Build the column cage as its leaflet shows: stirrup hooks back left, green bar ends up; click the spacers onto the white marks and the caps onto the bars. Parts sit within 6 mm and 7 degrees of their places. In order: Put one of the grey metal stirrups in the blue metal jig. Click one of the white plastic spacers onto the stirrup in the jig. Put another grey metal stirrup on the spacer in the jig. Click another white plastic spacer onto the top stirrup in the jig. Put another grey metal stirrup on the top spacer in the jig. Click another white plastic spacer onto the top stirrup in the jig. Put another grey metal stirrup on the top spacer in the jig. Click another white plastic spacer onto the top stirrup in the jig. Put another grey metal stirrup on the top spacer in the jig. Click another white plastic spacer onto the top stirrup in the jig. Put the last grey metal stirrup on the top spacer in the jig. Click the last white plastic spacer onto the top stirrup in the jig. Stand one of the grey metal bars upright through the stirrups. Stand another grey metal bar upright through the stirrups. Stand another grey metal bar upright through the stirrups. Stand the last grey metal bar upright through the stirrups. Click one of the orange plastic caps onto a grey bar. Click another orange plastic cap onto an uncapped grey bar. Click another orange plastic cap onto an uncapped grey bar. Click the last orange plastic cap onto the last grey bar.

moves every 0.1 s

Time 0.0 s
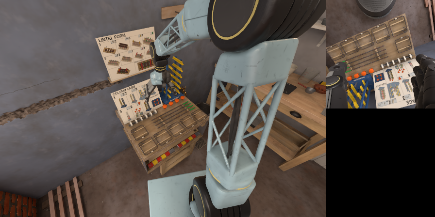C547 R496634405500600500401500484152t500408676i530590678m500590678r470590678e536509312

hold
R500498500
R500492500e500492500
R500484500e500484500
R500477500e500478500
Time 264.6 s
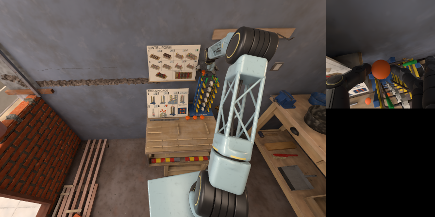C547 R589653502513582555598499478045t500466675i530609670m500534678r470597675e571544361

Rt500496501i500506495m500503500
Ri500511491r500516489
Ri500510491r500512491
Ri500509492r500510492
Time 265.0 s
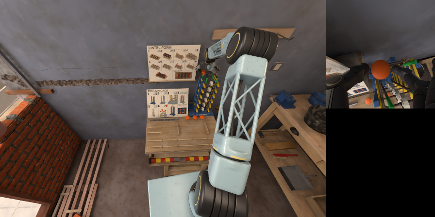C547 R589653502513582555598499478052t500462676i530617663m500537678r470617663e571544361

hold
Ri500503498
R500498499
R499487497
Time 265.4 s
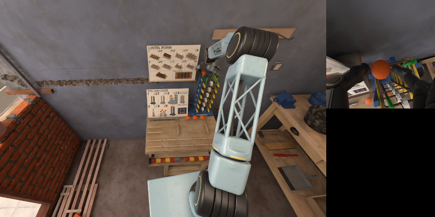C547 R589652502513582555598499478052t500462676i530625656m500537678r470624657e571544360

R499477493
R500478482500499500500
R502486470500498500500
R503494457500497501500
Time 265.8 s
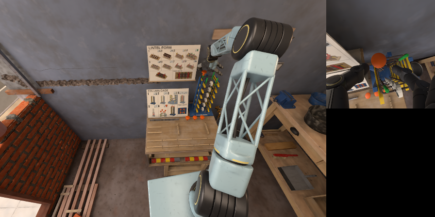C547 R589645493512582556598499480052t500462676i530625657m500537678r470624657e571537353

R504497448500497501500
R504498443499496500500
R502498443499496499500
R502498444498497499500
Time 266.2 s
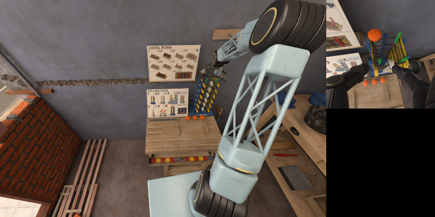C547 R591644473510582557599499484052t500462676i530625657m500537678r470624657e572525337

R503500445497497499500e507479462
R505509450496496500500e513486470
R506522459496495500500e516495481
R506537474497494500500e519506499
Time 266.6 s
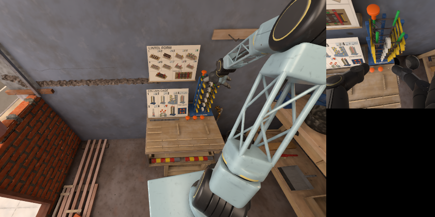C547 R593649451507584554600497491052t500462676i530625657m500537678r470624657e575518325

R505549486497493500500
R506555494498493501500
R506557497498494501500
R506557497499494501500
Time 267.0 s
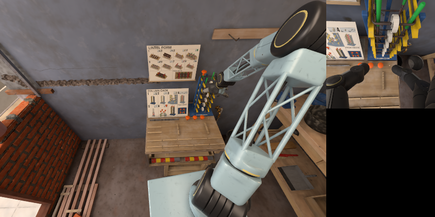C547 R595672448502585552600498500052t500462676i530625657m500537678r470624657e585526332

R504556497500494501500
R505556497501494502500
R506556497501494502500
R506556498502494502500
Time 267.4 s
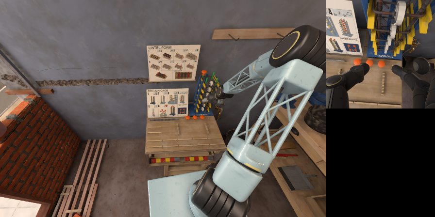C547 R596692447496585552600500508052t500462676i530625657m500537678r470624657e599540342

R506556497502494501500
R506557497502494501500
R505556497503494501500e529546518
R504556500503495501500
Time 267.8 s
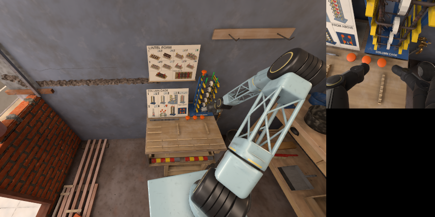C547 R599719446489583554598501518052t500462676i530625657m500537678r470624657e612558350

R503556502502495500500
R503556507502497500500
R502553510502499500500
R500545512
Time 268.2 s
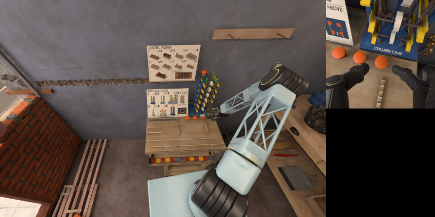C547 R599741449486582556597501523052t500462676i530625657m500537678r470624657e619579358

R499534510
R499518506
R500506502
hold
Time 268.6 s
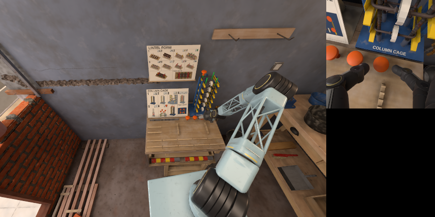C547 R599748451487582556597501522052t500462676i530625657m500537678r470624657e619588362

hold
R500506504
R500513508
R499516509
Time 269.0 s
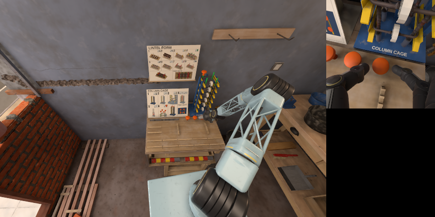C547 R599752454487582556598500522052t500462676i530625657m500537678r470624657e619591364

R500513508500500499500e493511509
R500507504e493505507
Re496500503
hold
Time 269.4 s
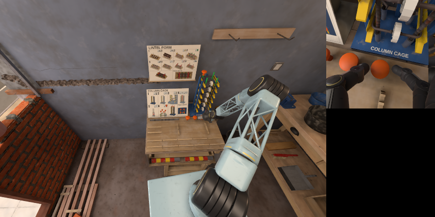C547 R599754455488582556597500522052t500462676i530625657m500537678r470624657e618594366

Rt500501500m500498500
Rt500505500m500495500
hold
R500500500t500505500m500495500
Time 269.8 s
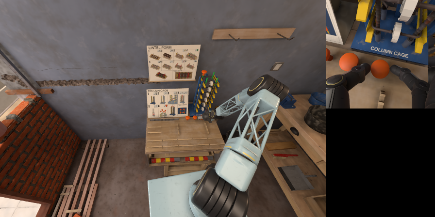C547 R599754455488582556598500522044t500465676i530625657m500532678r470624657e617594366

Rt500505500m500495500
Rt500505500m500495500
Rt500505499m500492498
Rt500517494i500496503m500473490r500495504
Rt500529488i500493506m500456479r500493506
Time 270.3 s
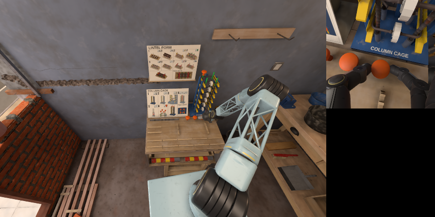C547 R599754455488582556598500522037t500469675i530622659m500529678r470622659e617594366

Rt500533486i500492506m500452475r500492506
Rt500533486i500492506m500451475r500492506
Ri500492506r500492506
Ri500492505r500492505
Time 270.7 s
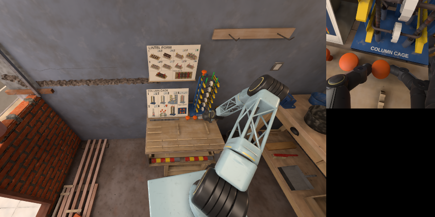C547 R599754455488582556598500522036t500470675i530614665m500529677r470613666e617594366

Ri500492505r500492505
Ri500492505r500492505
R500497500i500492505r500492505
R500484500i500492505r500492505
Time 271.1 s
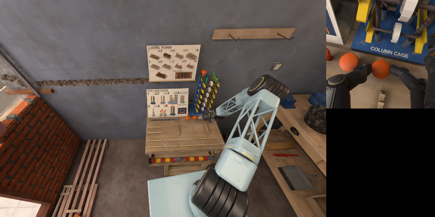C547 R599754455488582556598500522036t500470675i530603672m500529677r470603672e617594366

R500468500i500493504r500492504
R498454499500501500500
R496447498499502501500
R493444496498504501500i500498501r500498501
